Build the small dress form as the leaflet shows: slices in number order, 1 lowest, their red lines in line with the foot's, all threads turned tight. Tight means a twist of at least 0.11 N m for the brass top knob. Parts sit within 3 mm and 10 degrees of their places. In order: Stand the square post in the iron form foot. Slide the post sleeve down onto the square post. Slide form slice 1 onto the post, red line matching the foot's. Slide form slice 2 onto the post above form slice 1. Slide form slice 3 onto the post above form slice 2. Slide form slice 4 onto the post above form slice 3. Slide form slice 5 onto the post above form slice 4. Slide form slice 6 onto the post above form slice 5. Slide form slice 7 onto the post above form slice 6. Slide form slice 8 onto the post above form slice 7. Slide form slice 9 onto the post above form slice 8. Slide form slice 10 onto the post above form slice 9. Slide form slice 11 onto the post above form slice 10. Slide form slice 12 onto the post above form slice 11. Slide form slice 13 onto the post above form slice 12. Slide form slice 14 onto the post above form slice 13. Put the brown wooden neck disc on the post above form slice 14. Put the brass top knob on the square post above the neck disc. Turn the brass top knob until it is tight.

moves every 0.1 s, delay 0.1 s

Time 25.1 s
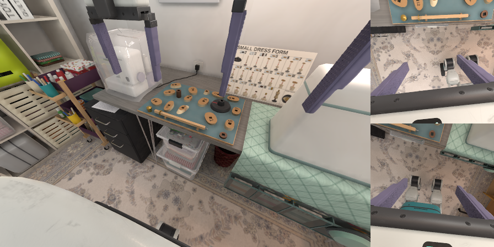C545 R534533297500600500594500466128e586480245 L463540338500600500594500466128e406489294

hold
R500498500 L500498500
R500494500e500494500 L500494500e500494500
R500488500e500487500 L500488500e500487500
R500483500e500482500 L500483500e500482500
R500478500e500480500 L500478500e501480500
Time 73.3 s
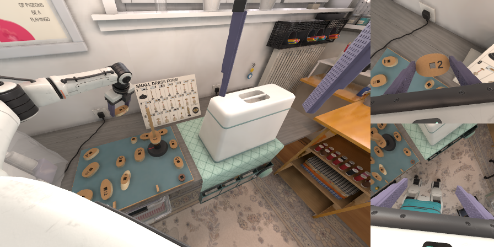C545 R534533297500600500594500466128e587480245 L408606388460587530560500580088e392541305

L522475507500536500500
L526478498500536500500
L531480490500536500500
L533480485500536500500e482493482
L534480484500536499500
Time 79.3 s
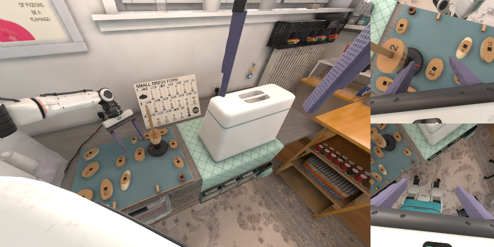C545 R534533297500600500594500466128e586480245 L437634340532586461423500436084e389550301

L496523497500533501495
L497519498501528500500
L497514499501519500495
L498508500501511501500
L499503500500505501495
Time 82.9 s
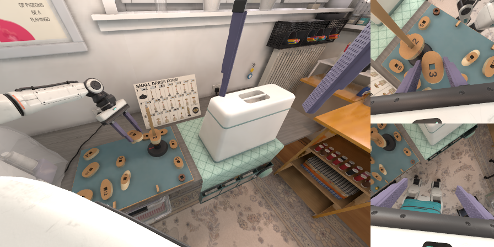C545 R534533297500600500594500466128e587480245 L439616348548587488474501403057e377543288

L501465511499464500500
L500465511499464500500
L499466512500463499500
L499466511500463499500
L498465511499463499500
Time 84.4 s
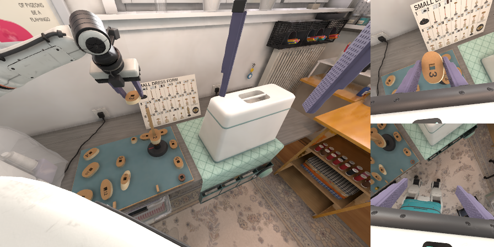C545 R534533297500600500594500466128e586480245 L446572363490587549598500520057e384535298

L510501501500487500500
L504500500500494499500
L501500500
hold
hold
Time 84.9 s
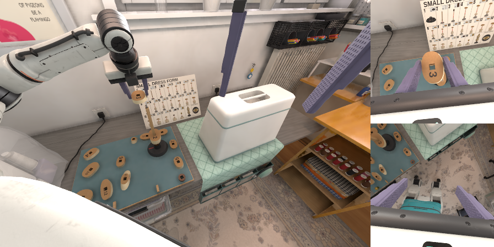C545 R534533297500600500594500466128e587480245 L449572364482587547593500536057e394534306

L505501496
L510501492
L515501487500500501500
L518503484
L515508488
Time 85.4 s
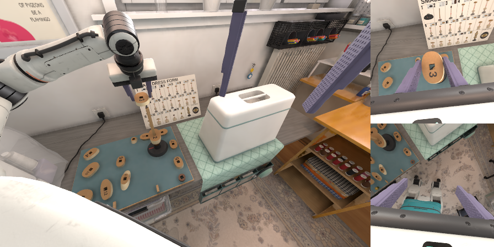C545 R534533297500600500594500466128e587480245 L456572358481586547593500536057e398534309

L508511493e503500502
L503512497
L501512500
L500513500
L500514500
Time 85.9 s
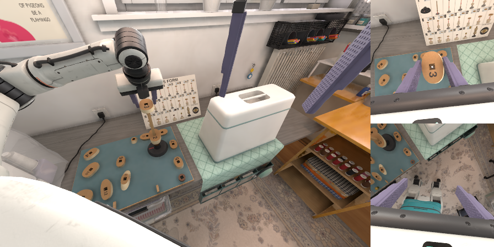C545 R534533297500600500594500466128e587480245 L458579357481586547593500537057e398536309

L500521500
L500530500
L500536500
L500539500
L500540500
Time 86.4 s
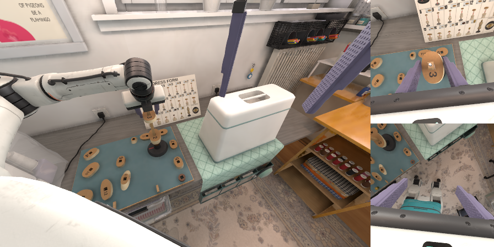C545 R534533297500600500594500466128e587480245 L458596357481586547593501536057e397542309

L500539500e501512499
L500539500e500510499
L500538500
L500535500
L500530500
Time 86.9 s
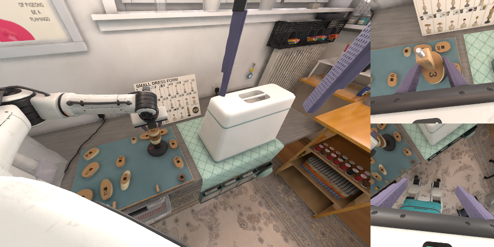C545 R534533297500600500594500466128e587480245 L458617357481586547593501537057e398549308

L500520499
L500511499500500500516
L500504500
hold
L500502500
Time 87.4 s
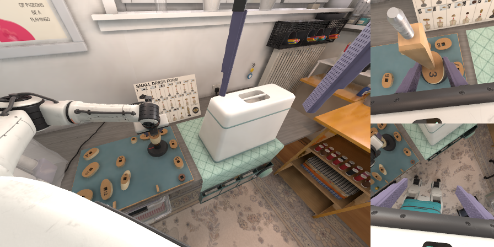C545 R534533297500600500594500466128e586480245 L458623357481586547593500537073e398552308

hold
hold
hold
hold
L502497496
L503494490
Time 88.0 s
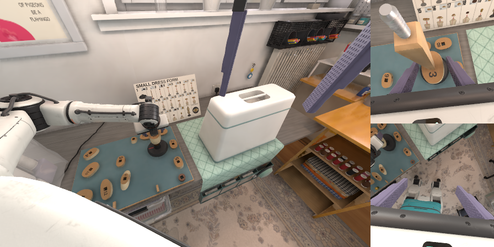C545 R534533297500600500594500466128e587480245 L458623356481586547593500536073e398552308

L504490483499500500500
L501488477497502500495
L486489478494506499500
L468492482491509498500
L453495485487512498500
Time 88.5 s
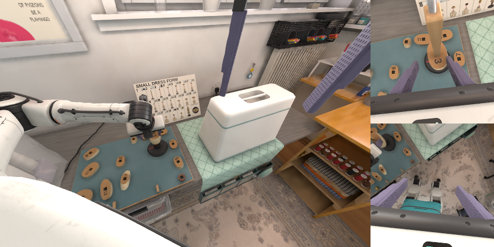C545 R534533297500600500594500466128e586480245 L452618345486590541596502528073e388548301

L445497487485514498500
L442498488485514498497
L442499489485514498500
L442503491485514499500
L443509493485514501500
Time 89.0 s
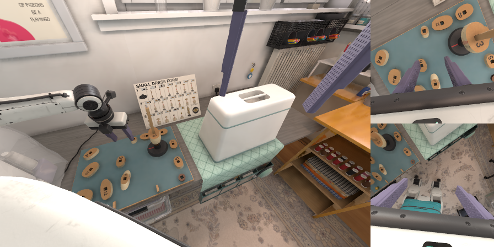C545 R534533297500600500594500466128e587480245 L424617339498598518600502504065e372539279

L444516497485515502500
L445521500485515503500
L446526501485515504500
L447530503486515505500
L446531504486515506500
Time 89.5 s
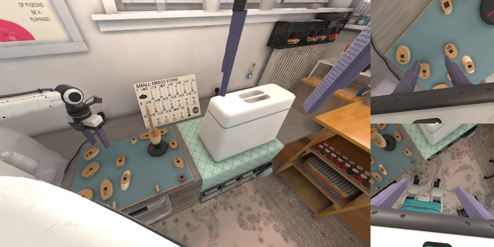C545 R534533297500600500594500466128e587480245 L390630338495599487596502473065e371540278

L447530504486515506500e517513530
L453527504488513505500e519513529
L460522505490511505500e520515526
L472516503493508504500e517512521
L483509502496506503500e511507513
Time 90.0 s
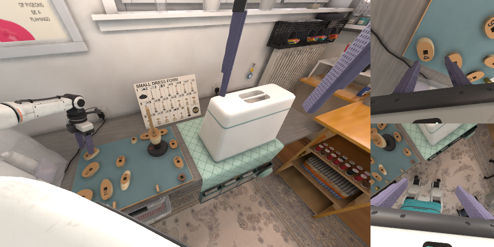C545 R534533297500600500594500466128e587480245 L367643340484593468588499453065e381548293

L492504502e505504505
hold
L500500501
hold
L500501500
L500503500
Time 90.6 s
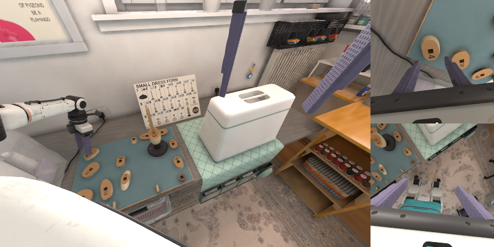C545 R534533297500600500594500466128e587480245 L365644340482593468587500450065e383549294

L500506500
L501511501
L501516501
L500518501
L500517501
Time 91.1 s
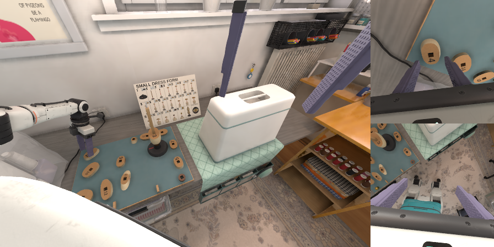C545 R534533297500600500594500466128e587480245 L365649340482593468587500450065e384552296

L500512501
L500508501500500500495
hold
hold
L500500500500501500495
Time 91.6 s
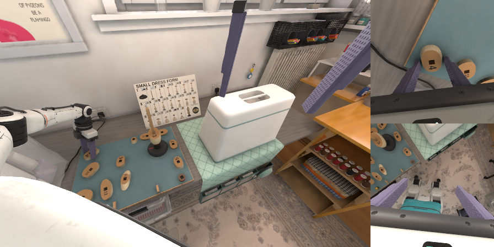C545 R534533297500600500594500466128e587480245 L365655341482593467587500450060e388556298

L500500500
L500500500500500500495
hold
hold
L500498500
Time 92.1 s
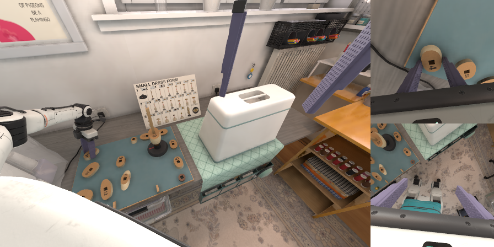C545 R534533297500600500594500466128e587480245 L365655341482593467587500450054e388555298

L500493500500500500495
L501485499500499500500
L506476498502496500500
L513469497503492499500
L524466496505486497500
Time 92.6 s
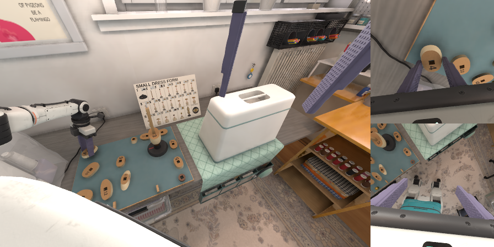C545 R534533297500600500594500466128e587480245 L368645340483594469589501455054e382549293

L533466496507481496500
L536466499506481497500
L537466504504484498500
L536466510502487498500
L535466512501489498500
